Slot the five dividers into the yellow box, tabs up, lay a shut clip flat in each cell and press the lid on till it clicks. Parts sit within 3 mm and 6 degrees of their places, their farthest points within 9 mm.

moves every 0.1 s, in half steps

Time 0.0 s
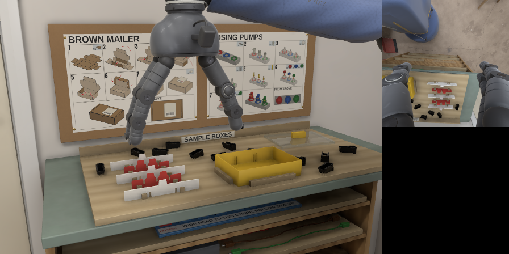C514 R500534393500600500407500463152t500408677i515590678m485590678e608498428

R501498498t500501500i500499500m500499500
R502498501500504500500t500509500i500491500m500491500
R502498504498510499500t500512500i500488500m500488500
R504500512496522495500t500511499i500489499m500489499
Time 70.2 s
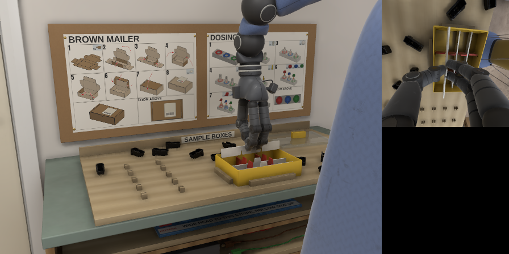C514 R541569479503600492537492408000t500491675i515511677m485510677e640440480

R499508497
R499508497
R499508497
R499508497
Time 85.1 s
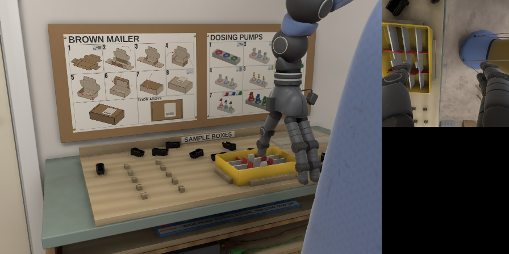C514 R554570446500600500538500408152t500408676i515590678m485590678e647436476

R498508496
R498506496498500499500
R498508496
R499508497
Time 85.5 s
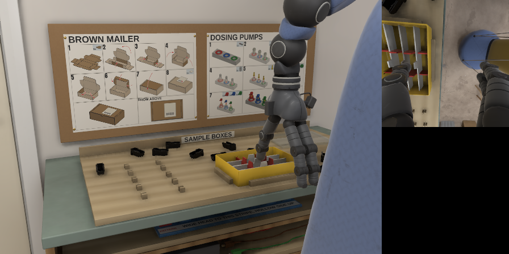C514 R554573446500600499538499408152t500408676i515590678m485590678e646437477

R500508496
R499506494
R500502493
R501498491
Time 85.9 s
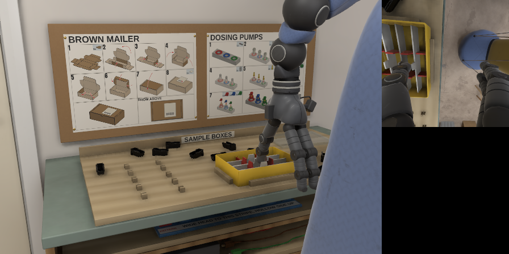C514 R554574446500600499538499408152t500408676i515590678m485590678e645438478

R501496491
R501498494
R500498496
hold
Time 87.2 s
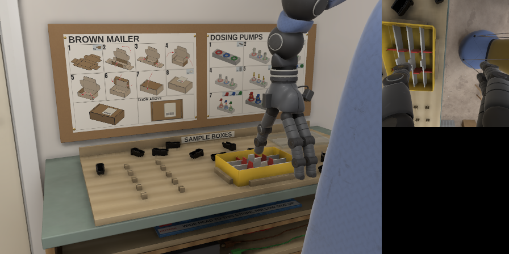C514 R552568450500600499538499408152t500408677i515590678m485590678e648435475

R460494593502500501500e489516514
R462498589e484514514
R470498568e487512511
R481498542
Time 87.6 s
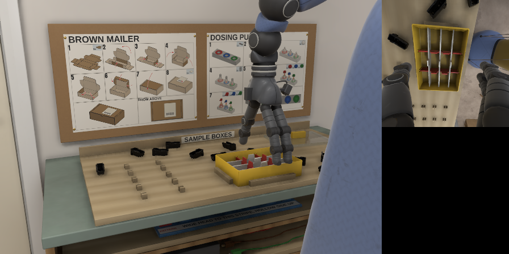C514 R545568469500600499538499408152t500408677i515590678m485590678e645438478

R490498517
hold
hold
hold
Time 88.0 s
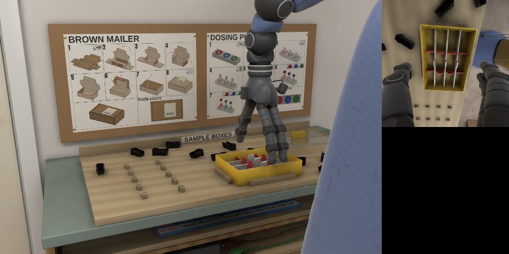C514 R544568471500600500538500408152t500408677i515590678m485590678e644438478

R513498498t500504499i500495500m500495500
R527498498t500512499i500488500m500488500
R543498496500496500500i500488500m500488500
R551498496500494500500t500510500i500489500m500489500
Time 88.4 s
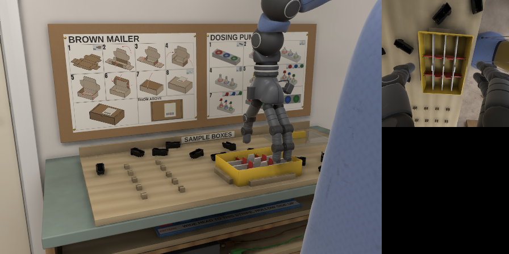C514 R548568471500600500538500408142t500417677i515581678m485581678e650439478

R556498497500490500500t500507500i500489500m500489500e557504491
R557498500501486498500t500507500i500489500m500489500
R556496497501484498500t500506500i500489500m500489500
R556498497500484500500t500507500i500489500m500489500
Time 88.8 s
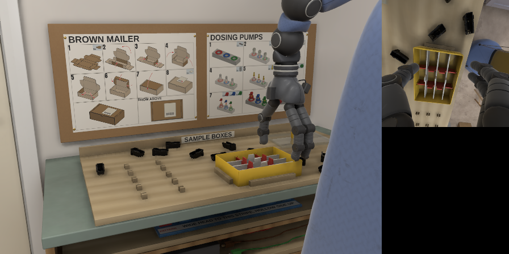C514 R561568471500600500547500412116t500428677i515566678m485566678e662439476

R558498498500486500500t500507500i500488500m500489500
R557498500501486498500t500508500i500488500m500488500e565528498
R556498497501484498500t500509500i500488500m500488500e565542505
R556500497501484498500t500509500i500488496m500488496e567540501
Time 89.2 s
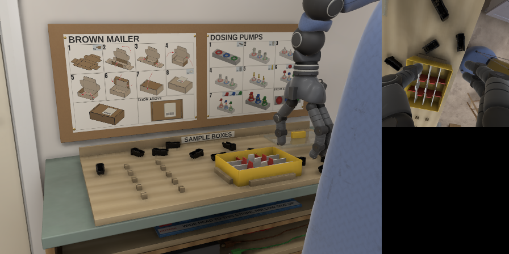C514 R573568471499600500557501418092t500437677i515552678m485552678e676445475

R556500497501486498500t500509500i500488490m500488490e564528492
R553502497501486498500t500509499i500487483m500487483e559522487
R553510497498484499500t500509500i500489486m500489486e557526488
R549522497498486499500t500511493i500490492m500490492
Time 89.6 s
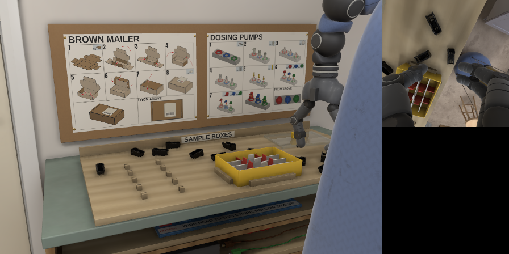C514 R585569471499600500566500425064t500448676i515534662m485534662e689450472

R534534498501488498500t500512488i500497498m500497498
R520544498501492498500t500512484i500496499m500496499
R508542498t500512488i500497500
R501532498t500509494m500497500
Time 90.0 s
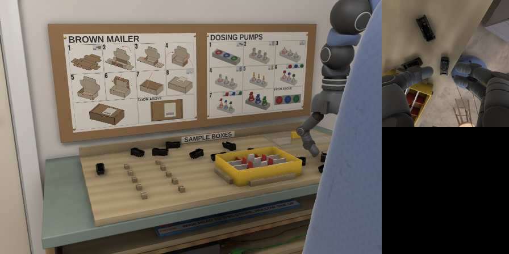C514 R590578471500600500570500429042t500465661i515529660m485529660e692456475

R499514497t500502502i500498500m500498500
Rt500501502i500494498m500494498
R499498497t500499499i500499500m500499500
Rt500505497
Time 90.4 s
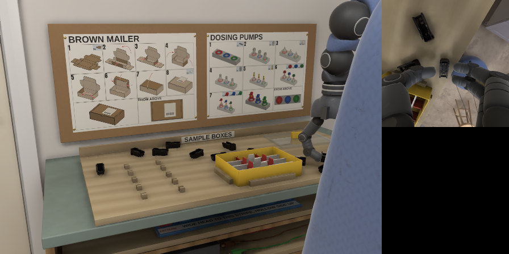C514 R591580471500600500570500429034t500468660i515525659m485525659e692457476

R497500498t500506498i500497501m500497501
R494506499502502501500t500506499i500495500
R494514499502506501500t500504500i500495500m500495500e497506505
R497512498t500504500i500495500m500495500
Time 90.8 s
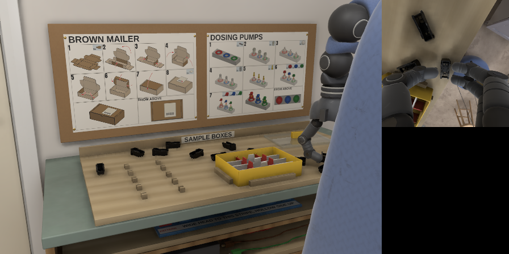C514 R590582471500600500569501428025t500474658i515522660m485522660e690458476

Ri500495500m500495500
Rt500503500i500495500m500495500
Rt500504500i500495500m500495500
Rt500504500i500495500m500495500
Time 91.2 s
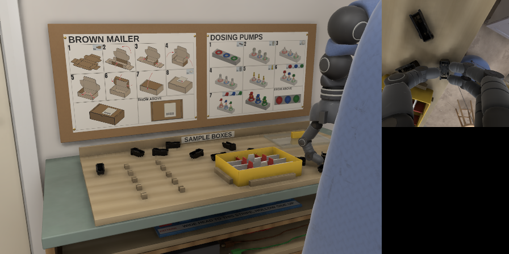C514 R590583471500600500568501427016t500478659i515516660m485516660e690458477

Rt500499500i500499500m500499500
Rt500502498i500498499m500499499
Rt500503498m500499499
Rt500504498i500497499m500498499
R499496497t500504498m500497499
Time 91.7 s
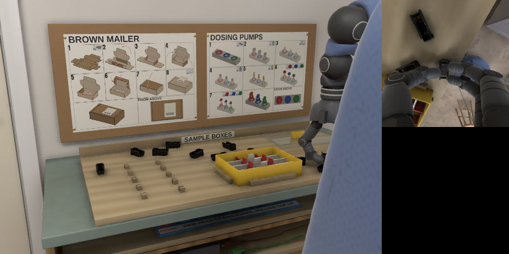C514 R590583471500600500568501427014t500478659i515515660m485515660e690457477

R499486497t500505498i500496499
R498472496t500506498i500496498m500496499
R497450498500504500500i500495497
R493436500500508500500t500507497i500494497m500495498
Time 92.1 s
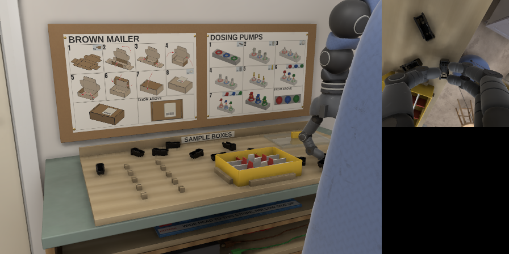C514 R590578471499600501568501426014t500479659i515515660m485515660e692455474

R476440509500516500500e493470484
R457454516498522499500
R431472528499524497500t500508496i500493497m500494497
R414488537500524500500
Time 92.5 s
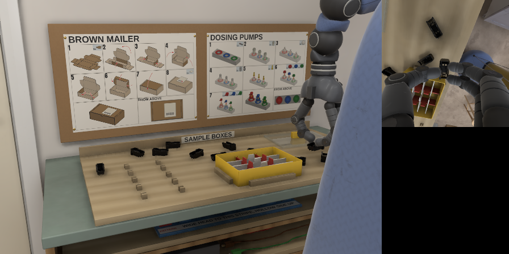C514 R581568475500600500557500418014t500479659i515515660m485515660e684449474

R405498540500524500500e410488532
R408500540500524500500e411490527
R411500537502520501500e416496526
R424500533502516501500e432504524
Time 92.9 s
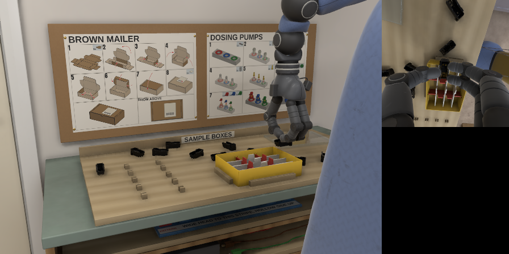C514 R562568484501600500542499409014t500479659i515515661m485515660e664446480

R447506521502510501500e454508518
R469510512e476510513
R486506503e493508507
hold
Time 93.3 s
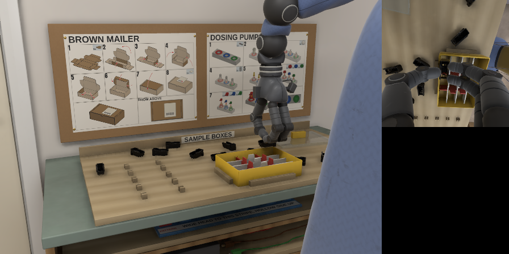C514 R554570487501600500538500407014t500479659i515515661m485515660e656446482

hold
hold
R502508497
R502518497499502502500
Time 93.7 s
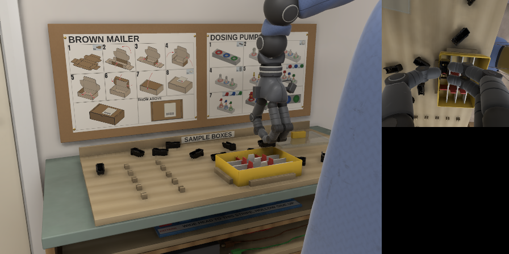C514 R554570487500600500538500408014t500479659i515515661m485515660e656447482

R503524495
R502522497
R502512497
R499502497
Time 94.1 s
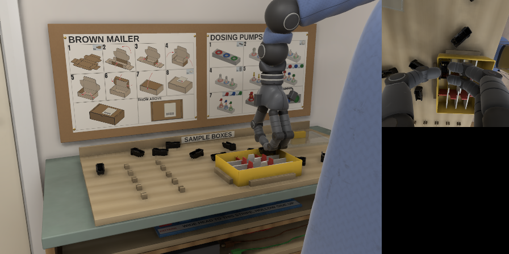C514 R555575487500600500537500407014t500479659i515515661m485515660e657450484

hold
hold
R499496497t500506496i500495497m500496498
R499494497t500502499i500498499m500499499
R499492497t500499500i500501500m500501500
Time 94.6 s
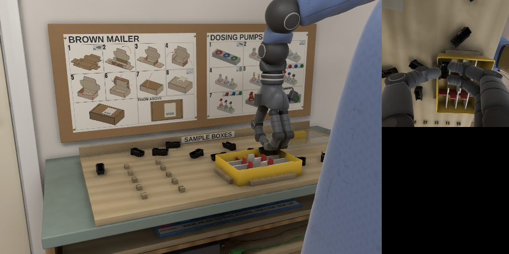C514 R555575487499600500537500407014t500479659i515515661m485515660e657450484

R501488498t500498500i500502500m500502500
R506482499t500496500i500504500m500504500
R514476499501498498500t500492500i500511500m500510500
R531478503501492498500i500511500m500511500e534490486
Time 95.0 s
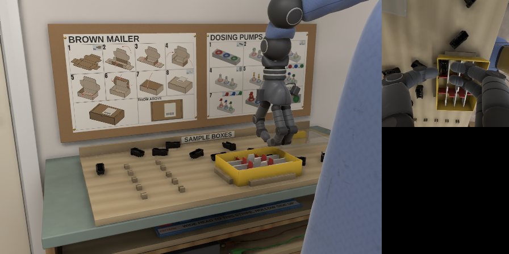C514 R556572487500600500538500407022t500474659i515520661m485519660e659449483

R548482506500484500500e552496485
R559488508500474500500e562504484
R561496507500466500500e561508485
R560498506500462500500t500501500
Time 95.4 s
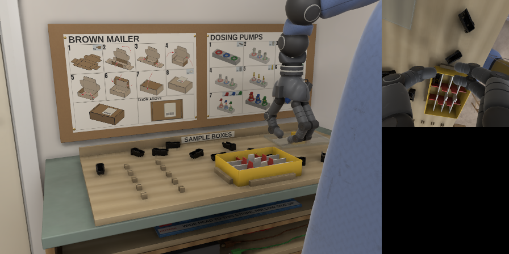C514 R568570489499600500553500415035t500470659i515528661m485528660e671448479

R557496507501464498500
R559496508501464498500
R559496508501464498500
R560498506501462498500e559514480
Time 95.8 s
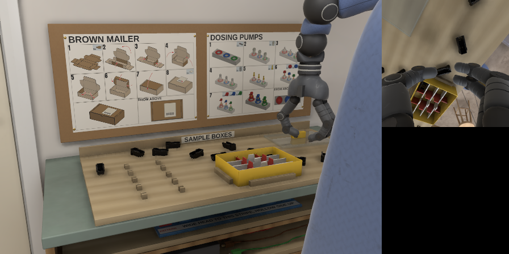C514 R582570491500600500576500435034t500471659i515528661m485528660e683451476

R560500506501462498500e557512479
R559504508501464498500e555518482
R554512507500466500500e553524486
R545528504500472500500e542528493
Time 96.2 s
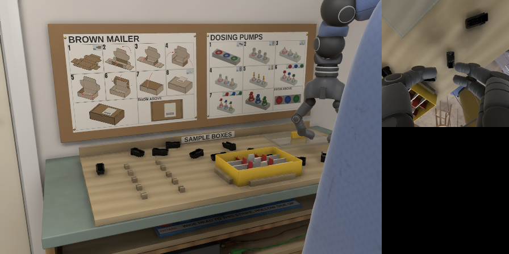C514 R594572493499600500590501457034t500471659i515528661m485528660e695454472

R532540501501482498500
R516540501501490498500
R503530499e508536517
R499514497e508530514
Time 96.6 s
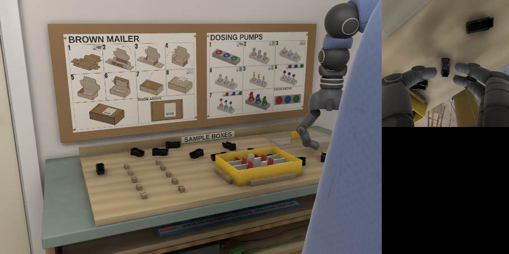C514 R597580494500600500593500463034t500471659i515528661m485528660e698459473

R499504497e506516506
hold
hold
hold
hold
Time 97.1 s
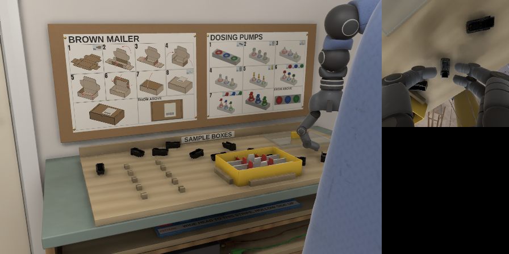C514 R597580494500600500593500463034t500471659i515528661m485528660e698461474

R499508497500498500500t500505500i500494500m500495500
R498516499501494498500
R498512499i500494500m500495500
R498502499502498501500t500503500i500494500m500495500
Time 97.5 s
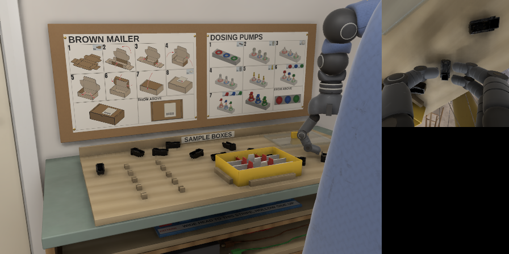C514 R597583494501600500594499466024t500476659i515522661m485523660e697462475

Ri500494500m500495500
Rt500503500i500494500m500495500
Rt500504499i500494499m500495499
Rt500504499i500494499m500495499
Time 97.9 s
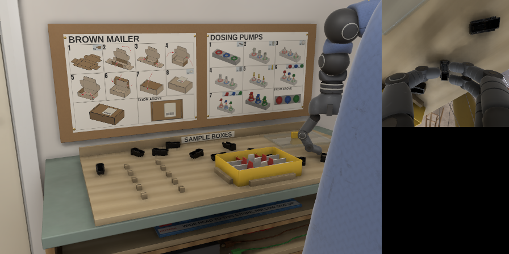C514 R597583494500600500594501466015t500479659i515516661m485517660e698462475

Rt500499500i500499500m500495500
Rt500501499i500498499m500499500
Rt500504497i500496498m500498499
R499496497t500507496i500495497m500498498
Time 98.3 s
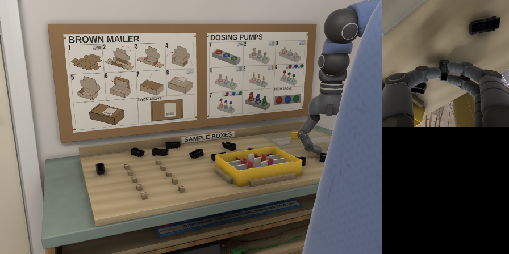C514 R597583494500600500594500466014t500478659i515515661m485515660e698462475

R499486497t500507496m500497498
R499470497t500508496i500493497m500495498
R498452496500506500500
R493440496500514500500e503476483
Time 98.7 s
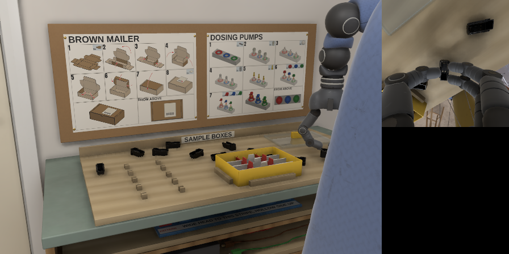C514 R597578494499600500594501465014t500479659i515515661m485515660e699460473

R480442490498526499500t500508496
R463452484499532497500
R448470482501536498500
R440484480500536500500
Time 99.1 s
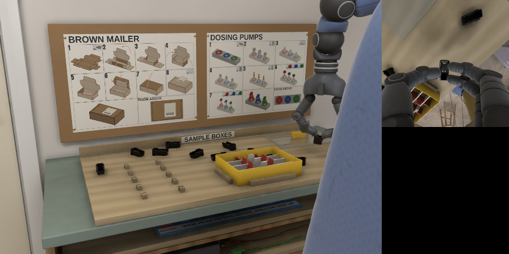C514 R592568492500600500586500448014t500479659i515515661m485515660e693454473

R439494477499538502500e449486518
R437498476499538502500e445486518
R439498474500536500500e446490519
R439498474500536500500e445494520
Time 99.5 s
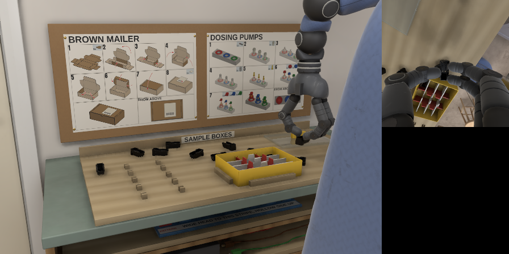C514 R578568487500600500566500425014t500479659i515515661m485515660e680450476

R437498476499536502500e446494519
R437498476499536502500
R440500475500532500500
R442502476500526500500
